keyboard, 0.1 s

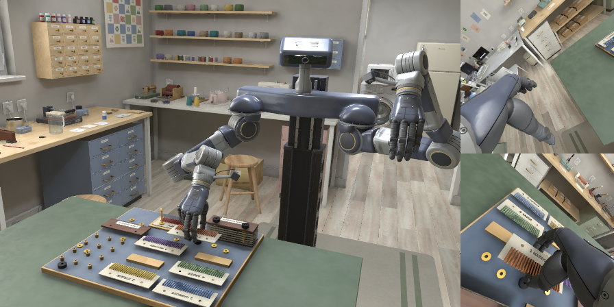R -85 582 1086, 0 100 -1, -37 0 -93, 54, tips 15 10 124, 24 79 125, 6 79 125, -10 42 58, -22 41 53. L 431 270 977, 0 100 0, 36 0 93, 96, tips 15 12 123, 21 -106 124, 4 -106 125, -13 -107 122, -28 -104 102. Base. Camera 1482, 1 29 96, 100 -3 0

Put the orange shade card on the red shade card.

R> a14 r4 w16 x15
